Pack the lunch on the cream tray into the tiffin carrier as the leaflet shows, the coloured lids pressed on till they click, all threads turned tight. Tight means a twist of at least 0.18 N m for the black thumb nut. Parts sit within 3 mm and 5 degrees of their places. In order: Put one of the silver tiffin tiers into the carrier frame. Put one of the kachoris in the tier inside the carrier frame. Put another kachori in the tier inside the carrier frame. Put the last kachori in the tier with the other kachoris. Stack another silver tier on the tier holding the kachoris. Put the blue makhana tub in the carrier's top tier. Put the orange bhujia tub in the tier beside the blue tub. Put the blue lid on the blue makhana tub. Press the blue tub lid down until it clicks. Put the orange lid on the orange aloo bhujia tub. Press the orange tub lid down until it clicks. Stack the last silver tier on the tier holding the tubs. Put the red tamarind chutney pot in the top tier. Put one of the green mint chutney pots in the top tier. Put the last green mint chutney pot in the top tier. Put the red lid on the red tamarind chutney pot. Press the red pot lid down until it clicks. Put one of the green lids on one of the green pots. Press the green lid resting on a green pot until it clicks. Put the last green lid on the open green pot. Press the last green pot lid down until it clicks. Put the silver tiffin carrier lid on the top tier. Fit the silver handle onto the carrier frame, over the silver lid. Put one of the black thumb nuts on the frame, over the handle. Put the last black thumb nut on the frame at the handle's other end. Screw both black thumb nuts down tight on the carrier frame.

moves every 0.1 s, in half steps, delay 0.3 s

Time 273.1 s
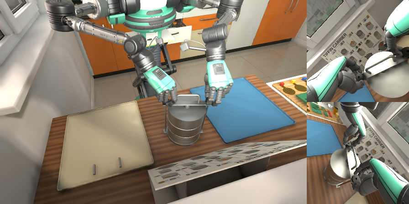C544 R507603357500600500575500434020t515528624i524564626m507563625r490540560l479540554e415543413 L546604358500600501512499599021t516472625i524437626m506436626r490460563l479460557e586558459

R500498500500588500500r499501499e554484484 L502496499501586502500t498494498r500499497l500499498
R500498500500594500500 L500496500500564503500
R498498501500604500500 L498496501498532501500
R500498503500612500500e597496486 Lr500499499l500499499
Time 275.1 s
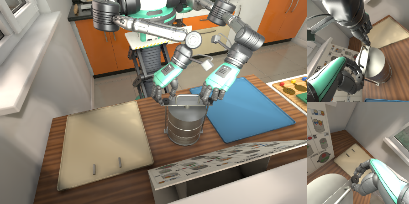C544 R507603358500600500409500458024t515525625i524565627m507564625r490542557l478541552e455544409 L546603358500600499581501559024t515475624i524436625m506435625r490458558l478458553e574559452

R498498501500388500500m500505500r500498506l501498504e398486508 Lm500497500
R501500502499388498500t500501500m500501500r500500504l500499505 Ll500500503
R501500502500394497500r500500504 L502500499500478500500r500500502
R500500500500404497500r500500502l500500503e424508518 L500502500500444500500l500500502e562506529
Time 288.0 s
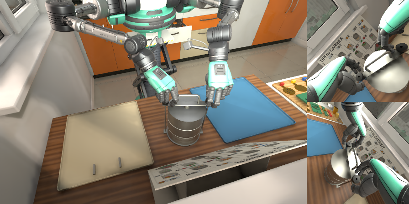C544 R507603357501600499578499438034t515522624i523571625m507571625r490541565l478540559e414544414 L546604357500600501486499599034t515478625i524429625m506429625r490459566l479461560e584556457

L498500501501390502500
L497498503503422500500
L497502505503464500500
hold
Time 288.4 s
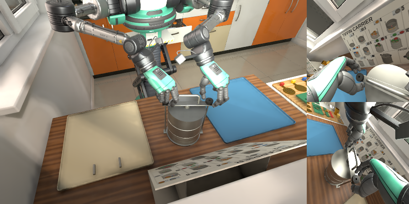C544 R507603357501600499579499438034t515522624i523571625m507571625r490540566l479539559e414544414 L546604357499600500419499559034t515478625i524429625m506429625r490460566l479461560e565554449

hold
hold
hold
R498500501500502500500t500504500i500496500m500496500 L500500500502502499500t500495500i500504500m500504500
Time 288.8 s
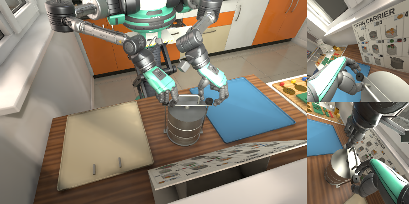C544 R507603357501600499579499438034t515522624i523571625m507571625r490540566l479539559e414544414 L546604357498600501411498545034t515478625i524429625m506429625r490460566l479461560e559554447

R500502500502504499500t500506500i500495500m500495500 L502500499500504497500t500494500i500505500m500505500
Ri500495500m500495500
Rt500505500i500495500m500495500 Lt500495500i500505500m500505500
Rt500500499i500495500m500495500 Lt500500499i500505500m500505500
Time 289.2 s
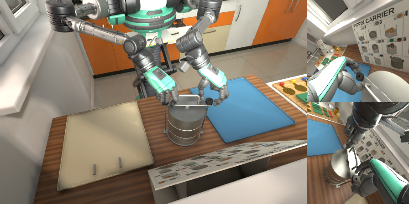C544 R506603357501600500578499437028t515525625i523568626m507568625r490540566l479539559e414544414 L546605357499600501412499547028t515474625i524432625m506432625r490460566l479461560e559554447

Rt500500499i500495500m500495500 Li500505500m500505500
Rt500503499i500499499m500499499 Lt500496499i499501499m500500499
Rt501509499i500498499m499498499r500500498l500500499 L498500501500508500500t501490498i499502499m500501499r500500498l500499498
Rt501511498r500500497l501500497 L498498501500546500500r500500497l501500497
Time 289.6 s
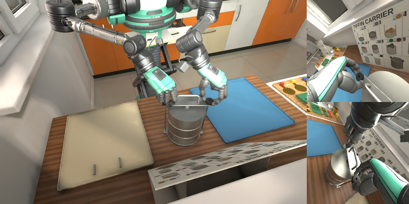C544 R507603357501600500577499437023t515525624i523563626m507563626r490540566l479539559e414544414 L546605357500600501412499547022t515473624i524436626m506436626r490460566l479461560e559554447

Rm500498499 L500498500500586500500m500502499e604500529
Rt500508498i499496499m500497498r500500497 L501498502500608500500t500493499i499504499m500503499r500500497l501500497
Rr500500497l500500498 L501498502500612500500r500500497
Rl500500498 L498498501501614502500l500500498
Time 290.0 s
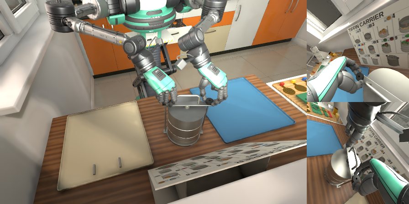C544 R506603357501600500577499437021t515528624i524564625m506564626r490540564l479539557e414544413 L546605357500600501430500572021t516471624i524435625m506435625r490460563l479461557e570555450

R500498500500506500500i500497499m500497499r500500497l500500498 L498498501501612502500r500500497l500500498e548506530
R498498501498534501500l500501498 L498496501498602501500
R498498501500564503500 L500496500497590503500
R500498500500580500500r500501498l500501498 L499496498500584503500i500505499r499499499l500499499
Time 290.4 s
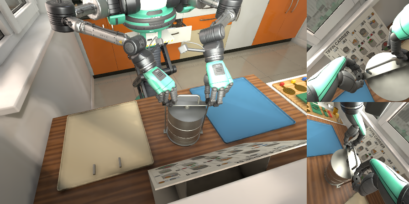C544 R507603357501600500576499435021t515527624i523563625m506564625r490540561l479539555e414544414 L546604357501600501505499600021t515470624i523434625m506435625r491460560l479461555e585557458

R500498500500582500500 L499496498501580502500
R500498500500580500500 L499496498500578500500
R498498501500586500500t502507499m500496499r499501499l500501500 L498496501498564501500t499494498r500499499l500499499
R498496501500598500500e583492481 L497496503498536501500
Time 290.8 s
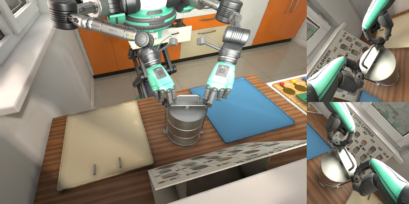C544 R507603357501600500535500406021t514528624i524563625m506564625r490541558l479540553e419541412 L546604357500600500562500579021t515471625i524435626m506435625r490460559l479460553e581560456

R498496501501610502500
R501496502501614502500e609502488 Lt500493498i499503499r500499499
R501498502501614502500
R500496503501612502500t503508498r500501500
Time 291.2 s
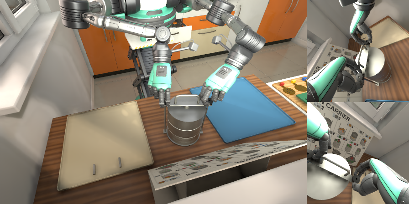C544 R506603357501600500467500406021t514527624i524563625m507564625r490541557l478541552e434540409 L546604357499600500582501557021t515472624i524435625m506436625r490459558l478459552e572559452

R499498506501592502500
R501498504500550500500
hold
hold
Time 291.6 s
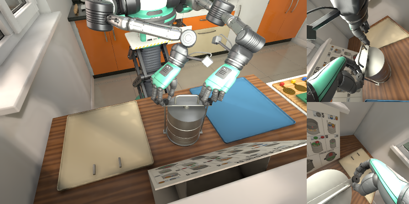C544 R506603357500600500410500455021t515528624i524563625m507564626r490542558l478541552e455545409 L546604357499600500582501557021t515471624i524435625m506435625r490458557l478459552e573559452

hold
hold
R500496503t501505499
hold
R501496502
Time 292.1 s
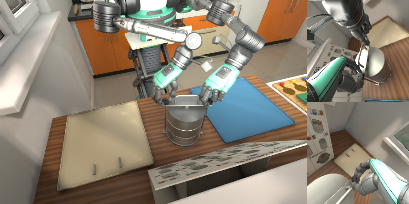C544 R506603358500600500408500461021t515528624i524564625m507565626r490542558l478541552e457545409 L546604357499600500582501557021t515471624i524435625m506435625r490458557l478459552e573559452

Rr500500501
hold
Rt501506499m499495498
Rt501503500i499498500m500497499 Lt500496499i500502499m500502499
R500496503500498500500t500501500i500499500m500499500r500500499 L500496503500498500500t500499500i500501500m500501500
R500496503500496500500t500499500i500501500m500501500 L498496501500496500500t500501500i500499500m500499500
R500496503t500498500i500502500m500502500e498490501 Lt500502500i500498500m500498500
R498496501500478500500t500497500i500502500m500502500 Lt500502500i500497500m500497500
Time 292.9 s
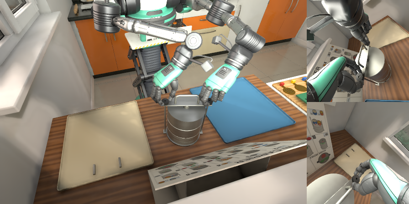C544 R506603358500600500408500461022t515528625i524564626m507565626r490542558l478541553e456545409 L546604357499600500582501558022t515472624i524435625m506435625r490458557l478459552e573559452

R498498501500436500500t500497500i500503500m500503500 Lt500502500i500497500m500497500
R497500500500404500500t500496500i500505500m500505500r500500502l500499502 L500502500t500504500i500496500m500495500r500500502l500500502
R497500500500390500500m500504499r500499504l500498503e402478500
R500498500500388500500l500499502 Lr500501506l500502505
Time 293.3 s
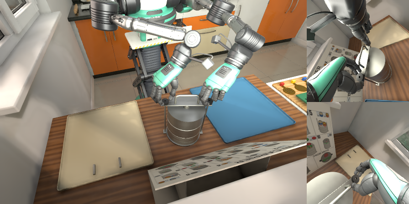C544 R507603358500600500419500442027t515525625i524567626m507568626r490542558l478541552e451543408 L546604357499600500581501559027t515474624i524432625m506432625r490458557l478459552e573559452

R500500503500388500500l501498503 Li500499500r500501504
R501498502499394498500r500500502l501499503e404502519 L502498499500484500500r500500504l500500503
R500498500499406498500r500500502 L500498500499454498500r500500502l501500502
R500498500499416498500r500500502 L500500503499430498500r500500502e572498534
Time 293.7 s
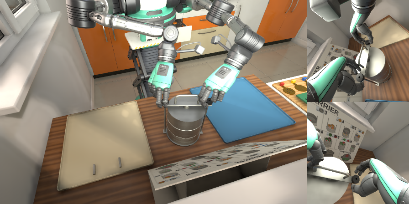C544 R506603358499600500486500401034t515523625i524571626m507571625r490541561l478540555e430540409 L545604357499600500581501559034t514477624i524429625m506429625r490459562l478461556e573559452

R500500500502418499500r500500502l500500502e453508515 L500502503498422501500r500500502l501501502
R500498500502418499500r500500502 L498500501500418503500r500500502
R499498496500422497500e478510508 L497498500501416502500r500501501
R499500496500448497500r500499501 L497498500500408500500r500501501e492484496
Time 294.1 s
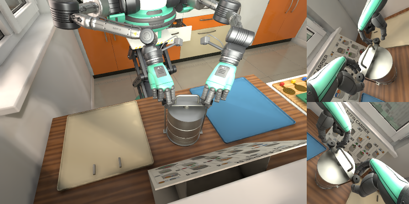C544 R507603358499600499549500413034t515522625i524571626m507572625r490541564l479539558e417541413 L546604357501600500549500587034t514478624i524429625m506429625r490459565l479461559e584558457

R499498496500480497500 L497500500500398500500
R500500500 L498500501500392500500
L500498500500388500500e423486462
L499498498500390500500
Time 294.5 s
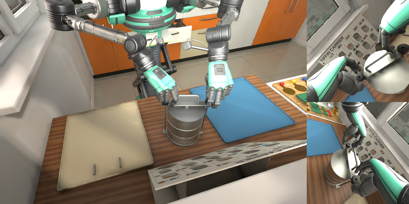C544 R506603357501600499578499438034t515522625i524571626m507572625r490540566l478539559e414543414 L545605357500600501485499599034t514478624i524429625m506429625r490460566l479461559e583555457

L499500498501394502500
L497500503501422502500
L498500504500462500500
L501500504
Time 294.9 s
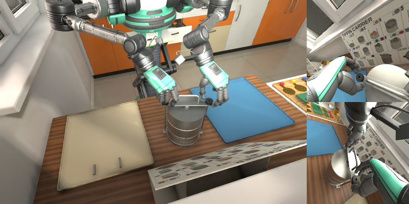C544 R507603357501600499578499438034t515522625i524571626m507572625r490540566l478539559e414543414 L545604357499600501420499560034t514478624i524429625m506429625r490460566l479461559e565553449

hold
hold
hold
hold
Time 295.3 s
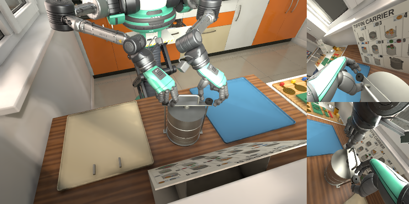C544 R507603357501600499578499437034t515522625i524571626m507572625r490540566l478539559e414543414 L545604357499600500411499546034t514478624i524429625m506429625r490460566l479461559e558554447

R498502501
R498502501
hold
hold
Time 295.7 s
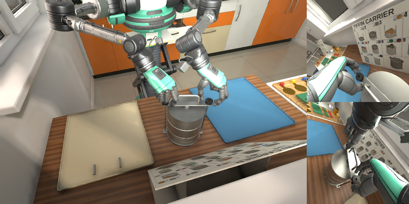C544 R506603357501600499578499437034t515522625i524571626m507572625r490540566l478539559e414543414 L545605357499600500411499546034t514478624i524429625m506429625r490460566l479461559e558554447

R500500500t500504500i500495500m500497500 L501498502502502499500t501496500i500503500m500503500
R500500500500504500500t500506500i500494500m500495500 L503498500502504499500t501495500i500505500m500505500
Ri500494500m500495500 Lt500495500m500505500
Rt500505500i500493500m500495500 L501500502t500495500i500505500m500505500
Rt500501500i500494500m500495500 Lt500501500i500505500m500505500
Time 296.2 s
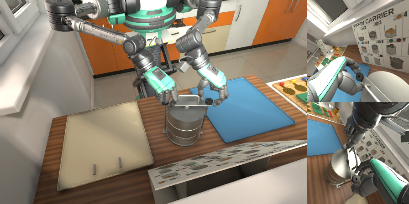C544 R506603357501600499578499437031t515524625i524569626m506570625r490540566l478539559e414543414 L545605357499600501412499547031t515476624i524430625m506430625r490460566l479461559e559554447

Ri500498500m500495500 Lt500501500i500505500m500505500
Rt500503499i499496499m500499500 Lt500498500i500501500m500501500
R500500500t500508498i499495498m500499499r500500499l501501499 L500500500501508502500t500491498i499501499m500501499r500500498l500500499
Rt501509498r500500497l501500497 L497498500500546500500t500489498i499501499m500501499r500500497l500500497e560494513
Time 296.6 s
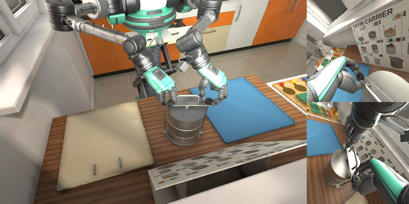C544 R506603357501600499577499436022t515527625i525564626m507565626r490540566l478539559e414543414 L546605357499600501412499547023t515474625i524435626m506435626r490460566l479461559e559554448

Rt500507499 L500498500500586500500i499504499m500503499
Rr500500497l500500497 L501498502500608500500m500505498r500500497
Rm500498499r500500497 L501498502500612500500r500500497l501499498e593508541
Rt501507498r500501498l500501498 L500498500498612501500l501499498
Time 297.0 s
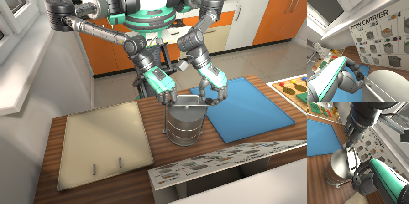C544 R506603357501600499577499436021t515528625i524564626m507564625r490540564l479539558e414543414 L545605357500600502424499565021t515471624i523435625m506435626r490460564l479461558e570553450

R500498500500504500500r500501498 L498498501498608501500r500500497l501499498e550510529
R500498500501530502500 L498498501498600501500l500500498
R498498501501562502500r500501499l500501499 L500496500498590501500
R498498501500578500500i499495499r500501499 L499496498498584501500r499499498l500499498
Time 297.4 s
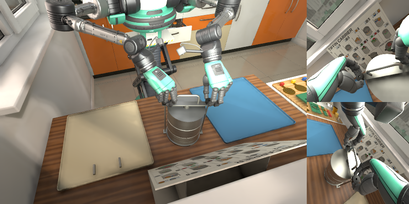C544 R506603357501600499577499436021t515528625i524563626m507564625r490540561l479540555e414543414 L545604357500600501494499600021t516471624i524436626m507436625r490460561l479460555e585555458

R498498501497580500500t502508499 L499496498498580501500
R500498500498578501500t502508498i499494498m500497499r500501498l500500499 L500496500498578501500
R500498500500582500500m500498499 L498496501498568501500
R498498501500594500500 L498496501498540501500t499492498r500498499
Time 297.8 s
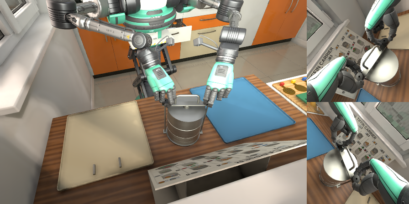C544 R506603357500600500543500410021t514528624i525564626m507564625r490541560l478541554e419540412 L546604357500600500555500584021t516471625i523436626m507436625r490460558l479460553e582559456

R498496501500606500500t503509498i499495499e593494484 L497496503500514500500
R500496503501612502500
R500496503501614502500l500501499
R500496503500614500500e608520500 L500496500
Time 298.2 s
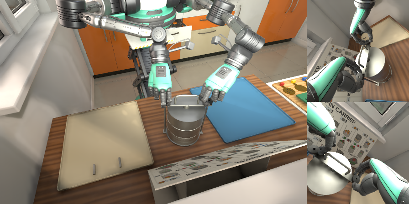C544 R506604357500600500480500402021t514528624i525563625m507564625r490542558l478541553e433540409 L545604357499600500582501557021t515472625i523436626m507436625r490458557l479459552e572558451

R500496503500600500500
R501496504500560500500
hold
Rt503506499m499498500
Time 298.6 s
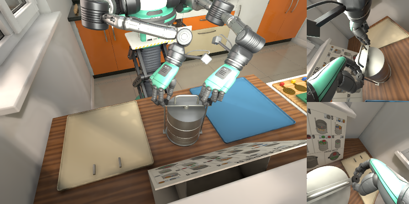C544 R506603357500600500415500447021t514528624i525563626m507564625r490542558l478542552e454543409 L545604357499600500582501557021t515472625i523436626m507436625r490458557l479459552e572558451

Rl501499501
Rt502504499i499496499m500499500 Lt500495499i500502499m500503499
R498496501502498499500t500501500i500499500m501500500l500501500 L500496503500498500500t500499500i500501500m500501500
R498496501502496499500t499500500i500501500m501501500l499501499 L498496501500496500500t500501500i500499500m500499500
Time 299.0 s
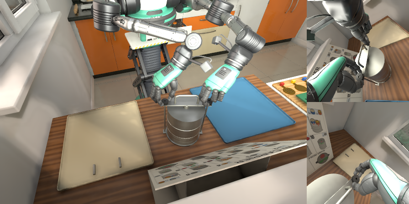C544 R506603358500600500407500462021t515528624i525564626m506564625r490542558l478542552e457544409 L545604357499600500582501557021t515472625i523436626m507436625r490458557l479459552e572558451

R498498501t500499500i500502500m500502500 Lt500501500i500498500m500499500
R498500501498486501500t500498500i500502500m500503500 L498498501t500502500i500498500m500498500
R499500498498446501500t500497500i500503500m500503500 Lt500502500i500497500m500497500
R499500498500406500500t500495500i500507500m500506500r500500502l501499502e418474495 L499500498t500505500i500494500m500494500r500500502l500501502
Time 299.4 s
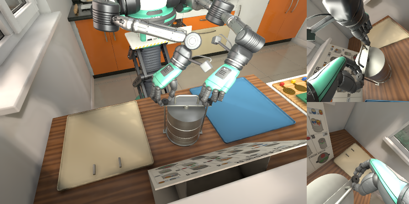C544 R506603358501600501408501461023t515527625i525565626m507565625r490542558l478542552e456544409 L545604357499600500581501558023t515473625i524435626m507435626r490458557l479459552e572558451

R500500500500390500500t500497500i499506500m500504500l501499503
R500498503500388500500i499504499r500497504l501498505 Lt500503500m500497500r500502506l500502505
R501498502500388500500r500498504e395492514 Li500499500
R501500502502392499500i499500499r500498504l500500503 L501500502500490500500r500500504l500501504
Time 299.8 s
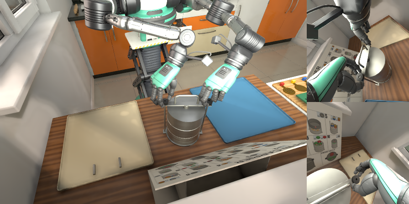C544 R506603357500600500435500424032t515523625i525570626m507569625r490542559l478541553e442540408 L545604356499600500581501558031t515476625i524431626m507430626r490458558l478459553e572558451

R500498500500404497500l500500502 L503500500499462498500r500500502e555504523
R500500500500416497500i500499500r500500502l501499502 L503500500499436498500r500500502l501500502
R500498500499420498500r500500502l501499502e453506515 L500500503498424501500
R500500500500420497500e466502512 L498500501498420501500r500500502
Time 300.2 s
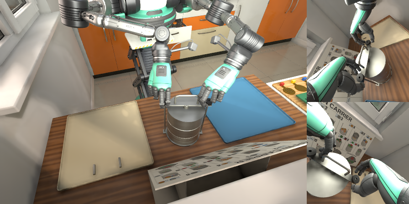C544 R506603357499600500509500400034t515522625i524572625m507571625r490540563l478540557e423540411 L545604356500600500578500563035t515478625i524428626m507428626r490459563l478461558e576559453

R500498497500418497500 L498500501500418500500
R499500496500438497500 L497500500501410502500e497498500
L499500498501398502500t500499500
L500500500498390501500r500501500
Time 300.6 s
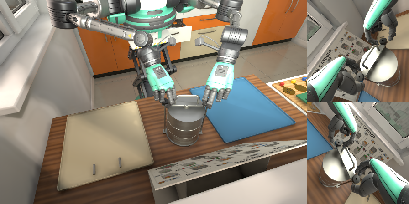C544 R506603358500600499564500423034t515522625i524571625m507571625r490540566l479539559e415542414 L545604357501600500533500594035t515478625i524429626m507428626r490459565l479461559e586556458

R501498502500500500500 L500498500500388500500
L500498500500390500500
L498498501500394500500
L498500501502414499500
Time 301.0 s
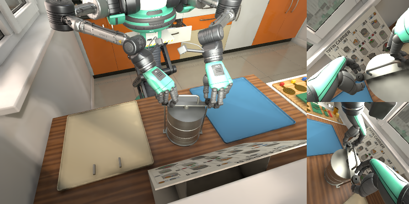C544 R506603357501600499578499437034t515522625i524571625m507571625r490540566l479539560e414543414 L545605357500600500462500592034t515478625i524429626m507428626r490460566l479461559e577555453

R500500500 L498500504503454500500
L500500503
L503500503500498500500
hold
